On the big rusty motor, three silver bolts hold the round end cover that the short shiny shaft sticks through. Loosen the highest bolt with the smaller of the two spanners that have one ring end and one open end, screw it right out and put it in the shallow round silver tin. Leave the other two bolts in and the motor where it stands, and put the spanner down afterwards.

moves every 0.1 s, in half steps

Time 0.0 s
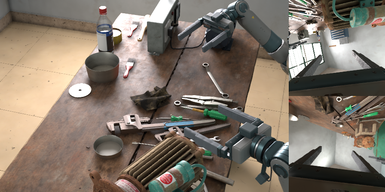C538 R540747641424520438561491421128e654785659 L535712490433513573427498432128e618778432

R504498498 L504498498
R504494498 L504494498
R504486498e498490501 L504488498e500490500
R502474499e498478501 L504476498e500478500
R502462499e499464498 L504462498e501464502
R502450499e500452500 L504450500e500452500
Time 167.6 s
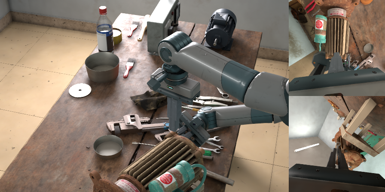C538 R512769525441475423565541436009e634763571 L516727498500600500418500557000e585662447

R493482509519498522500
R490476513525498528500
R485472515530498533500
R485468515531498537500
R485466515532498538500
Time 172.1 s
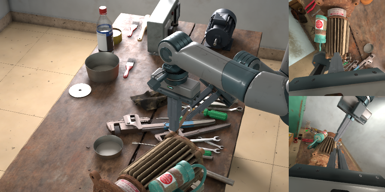C538 R525729513424525440435459564009e629763596 L516727498500600500418500557000e585662447

R527518477537498534500e535502500
R525520478537498534500e533500501
R524522479537498534500e534500503
R522526481538500536500e534500503
R521528482538500536500
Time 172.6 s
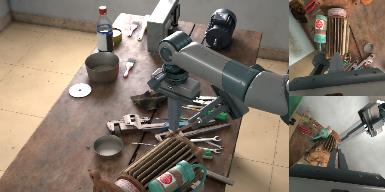C538 R530733508419519445449430550009e638763596 L516727498500600500418500557000e585662448

R519528483538500536500
R518530486537500534500
R516532487537500534500
R515532489537500534500
R511534491537500534500
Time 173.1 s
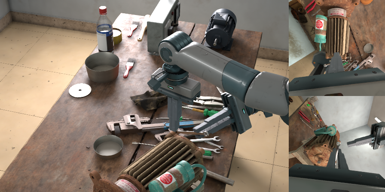C538 R533740505415511449471409530009e645762597 L516727498500600500418500557000e585662448

R510534493537500534500
R508534494537502534500
R506532498533502531500
R504528498529502527500
R503522501522500521500
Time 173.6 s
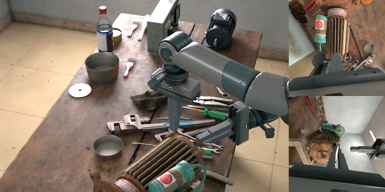C538 R534746504413503450492401509009e653762596 L516727498500600500418500557000e585662448

R501514502515502515500
R503502501503502503500
R503490501494502492500
R507486497490500487500
R510486493489500490500
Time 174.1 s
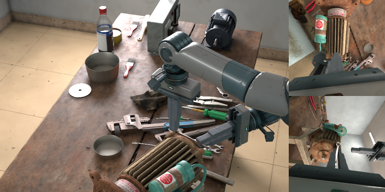C538 R534748503413502451496400504009e653761596 L516727497500600500418500557000e585662448

R517490488
R520494485
R516496487
hold
hold
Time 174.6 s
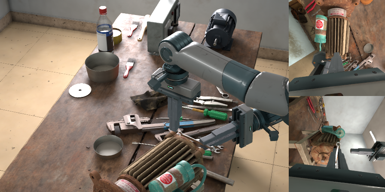C538 R537747501413503451492401508009e655761593 L516727498500600500418500557000e585662447

hold
hold
R509486505489500490500
R511468510476500475500
R505446517459502457500
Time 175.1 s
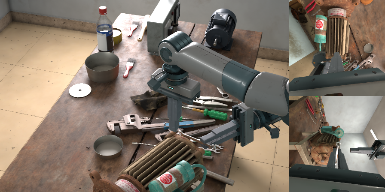C538 R538745502413505451487402513009e655761594 L516727498500600500418500557000e585662448

R492430521444500442500
R472422532426500425500
R456416543414500413500
R444422557406498405500
R437432565404498404500
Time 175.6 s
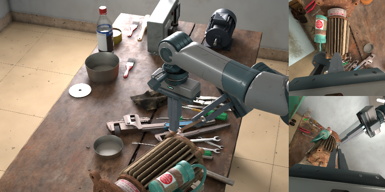C538 R531730510421523443442442557009e636763594 L516727498500600500418500557000e585662448

R432454573404498404500e379494513
R425472578406500404500e400490520
R422498582405500402500e425488524
R421518580402500401500e448490521
R428546575400500400500e473496508
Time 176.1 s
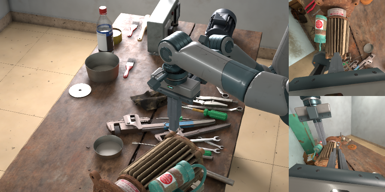C538 R514726526441527424434537565009e616762599 L516727498500600500418500557000e585662447

R435566570400502400500e489500490
R448586555400502400500e502504471
R460600544400502400500e508506453
R480612524400502400500e517508440
R494618507400502400500e522508431
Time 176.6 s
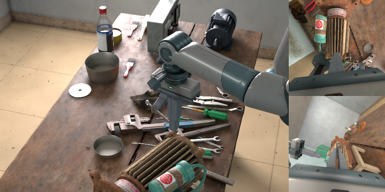C538 R502745538454504411489599510009e617762593 L516727498500600500418500557000e585662447

R516620487401502399500e534506422
R531616471401502399500e542504416
R542598462409500407500e549502418
R546578456421500419500e552500423
R543552459439500435500e546498436
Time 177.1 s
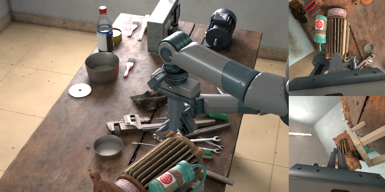C538 R507766534448480417549572451009e626763577 L516727498500600500418500557000e585662447

R537534464455500452500
R522518475471500469500
R509508481
R501500487
R498496490
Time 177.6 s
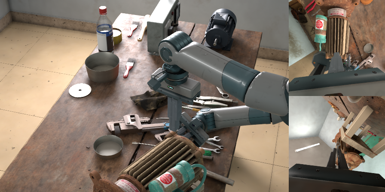C538 R512773527441474424566540436009e632763569 L516727498500600500418500557000e585662447

R498496494
hold
hold
hold
R505492496498500501500
R506486493
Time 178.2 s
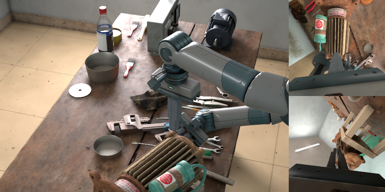C538 R511772526441474424566540436009e632763569 L516727498500600500418500557000e585662447

R509482490498498501500
R509482490e506502508
R509482492e507502517
R508486494e506502519
R504488500502500506500e501502517
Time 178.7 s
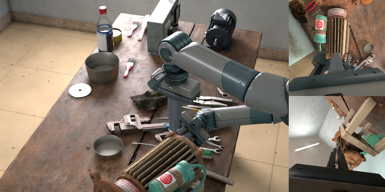C538 R512770525441474423566539436009e634763571 L516727498500600500418500557000e585662447

R501488502507500510500
R496484506513500516500
R493482509518498521500
R490478511523498527500
R485472515530498533500
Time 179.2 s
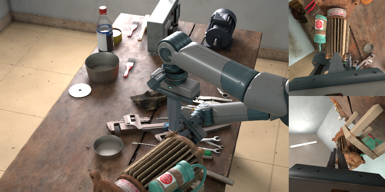C538 R511768527444476421561552441009e632764575 L516727498500600500418500557000e585662447

R485466515531500537500
R485462515534500538500
R486460513532500538500
R488460512532498538500
R489458509532498538500
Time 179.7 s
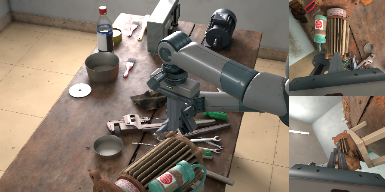C538 R506763531449483416545579457009e626764582 L516727498500600500418500557000e585662447

R492458508532498538500
R494456507532498538500
R495456504531498537500
R499456503531498537500
R500456500531498537500
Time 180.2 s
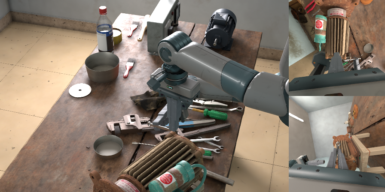C538 R504756533452493412522595480009e622763589 L516727498500600500418500557000e585662447

R502456499531498537500
R505456496531498537500e479496518
R507456495531498537500e481496517
R508456492531496537500e481496517
R509458492533496536500e482496519
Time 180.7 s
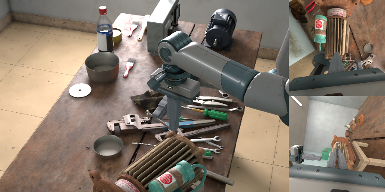C538 R503748534453503412496600505009e619763594 L516727498500600500418500557000e585662447

R513458490533496536500
R514460487533498536500
R516460487531498537500
R518462486530496535500
R519464483532496534500
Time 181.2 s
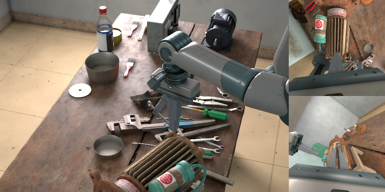C538 R504741533451512414471591529009e617762599 L516727498500600500418500557000e585662447

R521466482533496536500
R522466481533498536500
R524468479533498536500e493498505
R525470478533498536500e493498503
R525472476532496534500e494498502
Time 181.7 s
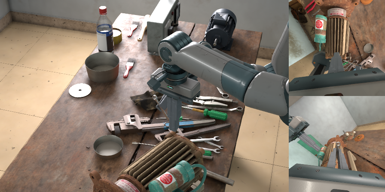C538 R508734530447521418450571550009e616761601 L516727498500600500418500557000e585662447

R526476475532496534500e495498504
R528478475532496534500
R528480475535498535500
R530482474535498535500
R530484474535498535500
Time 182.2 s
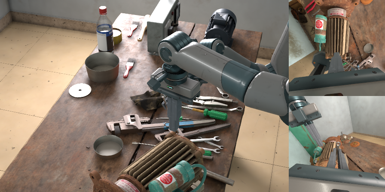C538 R512730525441526424436542564009e617761601 L516727498500600500418500557000e585662447

R532488473532498534500
R532490473534498533500
R532492473535498535500e510504489
R531496471535498535500e514504487
R532498473535496535500e517504488
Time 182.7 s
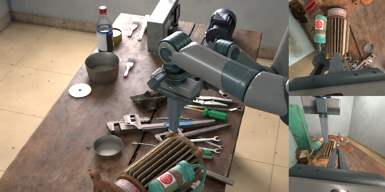C538 R517728520434529431429508570009e620762599 L516727498500600500418500557000e585662447

R532500473535496535500e520504491
R532504473535498535500e523504492
R530506474535498535500e524504494
R530508474537498534500e526502495
R530512474537498534500e529502496
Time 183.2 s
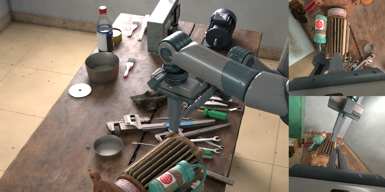C538 R523728515427527437432473568009e626763597 L516727498500600500418500557000e585662447

R528514475537500534500
R526516475537500534500
R527520477537498534500
R525522478537498534500
R524524481537498534500
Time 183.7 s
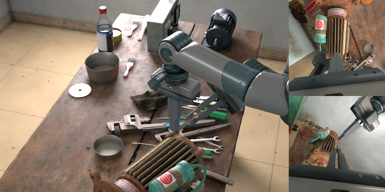C538 R528732510421523443443441557009e634763596 L516727498500600500418500557000e585662448

R522526481537500534500
R521528482537500534500
R520528485537500534500
R518530486537500534500
R517532488537500534500
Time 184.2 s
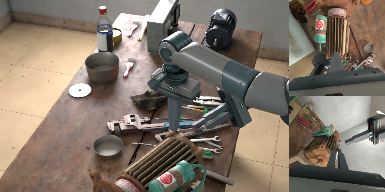C538 R532737506416515448461416539009e642763597 L516727498500600500418500557000e585662448

R513534490538500536500
R512534493538500536500
R510536493537502534500
R507536495537502534500
R506532498533502531500
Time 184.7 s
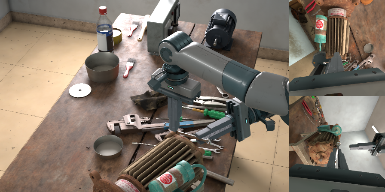C538 R534744504413505451485402516009e650762597 L516727498500600500418500557000e585662448

R503528501529502527500
R501520502522502521500
R501514502517502514500
R501502502505502502500
R503492501494500492500
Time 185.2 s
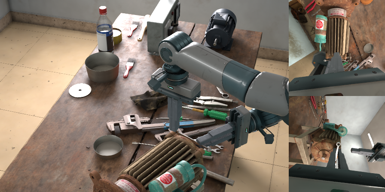C538 R535748503413500451499400502009e654761595 L516727497500600500418500557000e585662448

R506486498488500488500
R510486493490500491500
R516490487
R520494485497500497500
R516496487
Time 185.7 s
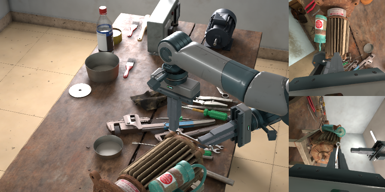C538 R536747502413503451492401508009e654761594 L516727498500600500418500557000e585662448

R510500493
hold
hold
hold
R502498499
